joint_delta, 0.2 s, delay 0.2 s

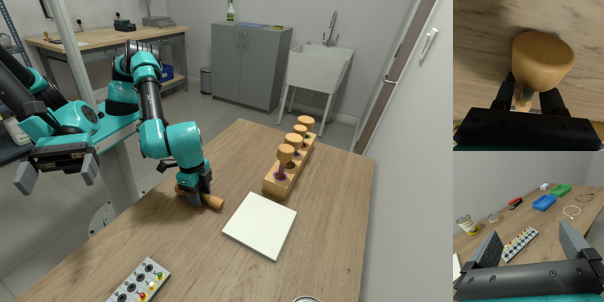R joints 23 20 132 -153 73 -25, 571 -500 222, 65 -75 -12, -76 -65 -1, 94. L joints -38 78 50 -26 58 50, 723 -252 20, 19 -1 -98, 3 100 0, 42. Camera 980 -654 524, -33 74 -59, 90 42 4

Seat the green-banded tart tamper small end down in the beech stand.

L500499501500499500460
